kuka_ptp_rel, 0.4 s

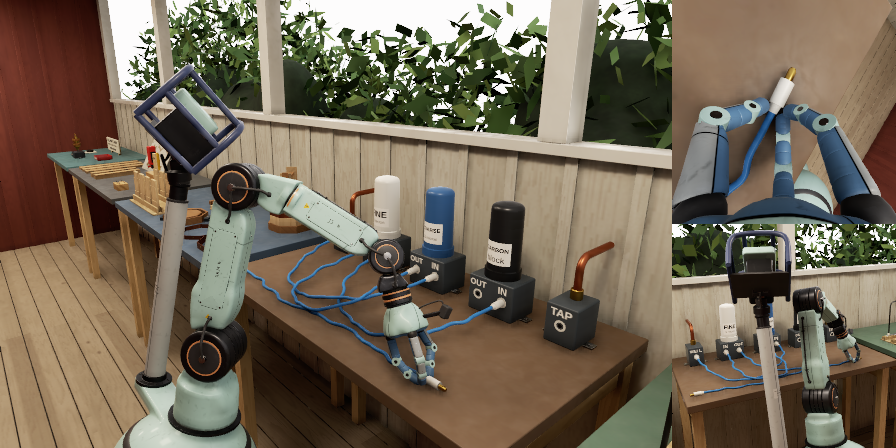R joints 48 -5 116 -16 42 141, 264 -369 17, -5 -46 -89, -100 -4 7, 12, tips 0 -28 147, 7 4 148, -6 2 147. Torso joints 24. Base. Camera -386 -959 607, 58 76 -29, 79 -61 -2

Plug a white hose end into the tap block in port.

PTP_REL {A1 -0.27, A2 0.25, A3 0.01, A4 -0.23, A5 -0.17, A6 0.46}
GRIP(0.0)
SET_thumb({thumb_x 0.0, thumb_y 5.2, thumb_z 0.1})
